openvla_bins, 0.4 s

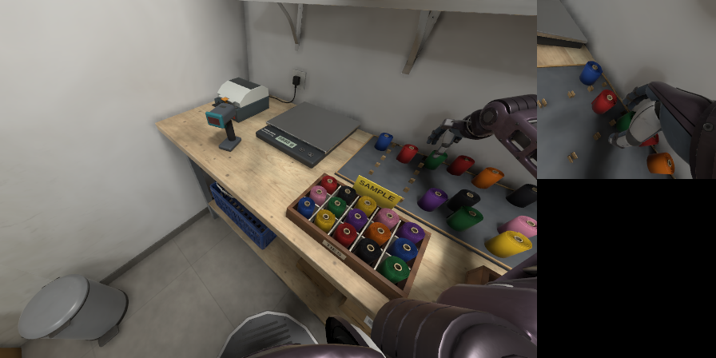R 516 -97 558, 3 62 78, 37 -73 57, 54, tips 13 6 104, 20 73 105, 5 73 106, -8 33 56, -18 33 50. Base. Camera 460, 0 -68 -73

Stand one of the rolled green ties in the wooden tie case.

174 116 149 127 161 163 173 128 128 128 128 128 128 128 128 128 128 128 128 128 128 128 128 128 128
